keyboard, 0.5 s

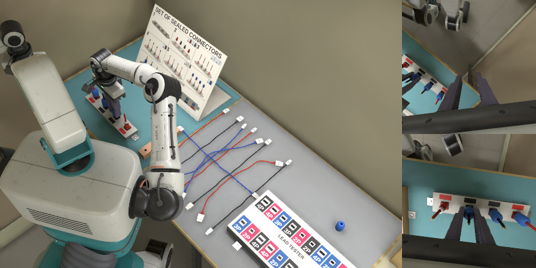R -318 1222 988, -1 100 0, -67 0 74, 24. L -547 1084 956, 0 100 0, -100 0 -7, 34. Base. Camera 1278, 0 81 59, 100 0 0

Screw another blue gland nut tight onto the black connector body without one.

R> e55 x8
